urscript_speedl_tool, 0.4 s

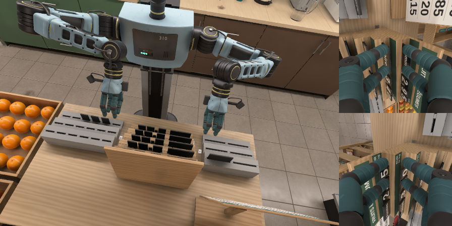R -164 597 409, -9 85 -51, 10 52 85, 19, tips 19 -18 131, 19 17 131, -19 18 131, -19 -18 131. L 207 598 356, -8 85 -51, -14 -52 -84, 19, tips 19 18 131, 19 -18 131, -19 -17 131, -19 18 131. Base. Camera 1754, 7 82 57, 100 -9 0

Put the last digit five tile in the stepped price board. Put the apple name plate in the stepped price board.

halt
